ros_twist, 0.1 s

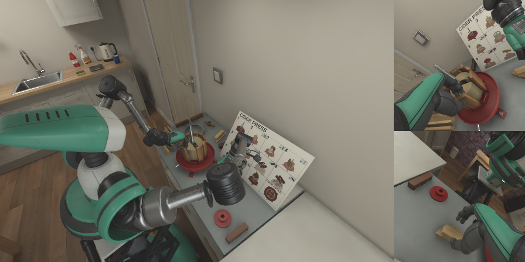R 465 -253 75, 0 0 -100, -98 19 0, 44, tips 15 18 124, 24 76 125, 6 76 125, -10 40 66, -21 38 59. L 403 -8 180, 16 6 -98, -98 -8 -17, 6, tips 15 -36 124, 24 -58 125, 7 -57 125, -10 -42 56, -22 -42 51. Base. Camera 59 -579 831, 48 60 -64, 72 -69 -11

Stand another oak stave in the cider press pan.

right_twist: {linear: {x: 0.000, y: 0.000, z: 0.000}, angular: {x: 0.00, y: 0.00, z: 0.00}}
right_gripper: {position: 0.044}
right_thumb: {thumb_x: 0.000, thumb_y: 0.000, thumb_z: 0.000}
right_index: {index_x: 0.000, index_y: 0.000, index_z: 0.000}
right_middle: {middle_x: 0.000, middle_y: 0.000, middle_z: 0.000}
right_ring: {ring_x: 0.000, ring_y: 0.000, ring_z: 0.000}
right_little: {little_x: 0.000, little_y: 0.000, little_z: 0.000}
left_twist: {linear: {x: 0.019, y: 0.013, z: -0.008}, angular: {x: -0.09, y: 0.19, z: -0.04}}
left_gripper: {position: 0.000}
left_thumb: {thumb_x: 0.000, thumb_y: 0.000, thumb_z: 0.000}
left_index: {index_x: 0.000, index_y: 0.000, index_z: 0.000}
left_middle: {middle_x: 0.000, middle_y: 0.000, middle_z: 0.000}
left_ring: {ring_x: 0.000, ring_y: 0.000, ring_z: 0.000}
left_little: {little_x: 0.000, little_y: 0.000, little_z: 0.000}
cmd_vel: {linear: {x: 0.000, y: 0.000}, angular: {z: 0.00}}
